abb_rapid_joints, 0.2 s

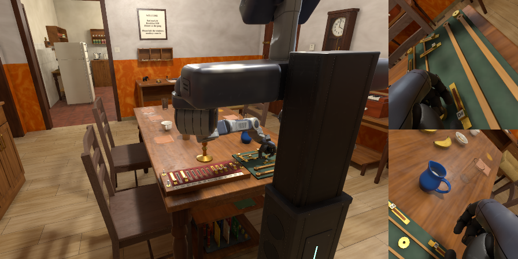R joints 72 51 -46 82 55 -83 -25, 498 -473 933, 0 0 -100, 99 15 0, 14, tips 17 27 107, 17 67 108, 6 44 74, -10 40 66, -21 40 59. L joints -31 63 -70 36 75 -45 -28, 418 -303 796, 0 0 -100, -7 100 0, 13, tips 17 -27 107, 17 -67 108, 6 -43 74, -10 -40 66, -21 -39 60. Torso joints 575. Base. Camera -449 394 1375, 88 -30 -36, -32 -95 -1
T_ROB_R: MoveAbsJ [72.2,50.7,-46.0,82.2,54.9,-82.9,-25.3], vmax, fine, tool0;
T_ROB_R: g_MoveTo 13.7;
T_ROB_R: Set_thumb [17.0,26.7,106.9];
T_ROB_R: Set_index [17.4,67.2,107.8];
T_ROB_R: Set_middle [6.4,43.7,74.2];
T_ROB_R: Set_ring [-9.8,40.0,66.0];
T_ROB_R: Set_little [-21.0,39.6,59.5];
T_ROB_L: MoveAbsJ [-31.1,62.7,-70.2,36.3,75.4,-44.9,-28.4], vmax, fine, tool0;
T_ROB_L: g_MoveTo 13.1;
T_ROB_L: Set_thumb [17.2,-27.0,106.7];
T_ROB_L: Set_index [17.3,-66.9,108.0];
T_ROB_L: Set_middle [6.2,-43.3,74.3];
T_ROB_L: Set_ring [-9.8,-40.4,66.3];
T_ROB_L: Set_little [-21.4,-38.9,60.0];
Set_torso [574.7];
Set_base [0.0,0.0,0.0];

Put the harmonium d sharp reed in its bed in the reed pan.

T_ROB_R: g_MoveTo 13.2;
T_ROB_R: Set_thumb [16.9,26.8,106.8];
T_ROB_R: Set_index [17.4,67.3,107.8];
T_ROB_R: Set_middle [6.6,43.9,73.7];
T_ROB_R: Set_ring [-9.8,39.9,66.0];
T_ROB_R: Set_little [-20.7,39.6,59.5];
T_ROB_L: MoveAbsJ [-32.7,61.7,-69.2,33.3,76.2,-43.4,-31.1], vmax, fine, tool0;
T_ROB_L: g_MoveTo 11.7;
T_ROB_L: Set_thumb [17.1,-28.0,106.7];
T_ROB_L: Set_index [17.3,-65.9,108.0];
T_ROB_L: Set_middle [6.2,-43.7,73.9];
T_ROB_L: Set_little [-21.1,-38.9,60.1];
